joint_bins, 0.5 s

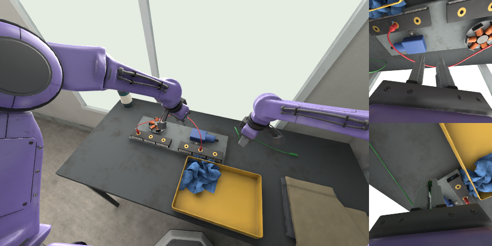R joints 119 48 50 107 -54 -76 20, 500 -215 840, 5 6 -100, -78 63 -1, 10. L joints 140 -2 25 96 -10 -33 7, 565 46 882, 28 -19 -94, 57 82 0, 28. Torso joints 659. Base. Camera 128 5 1372, 65 4 -76, 7 -100 0

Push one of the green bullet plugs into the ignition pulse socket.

108 142 127 176 10 219 188 0 128 128 128 128 128 127 128 76 127 128 128 128
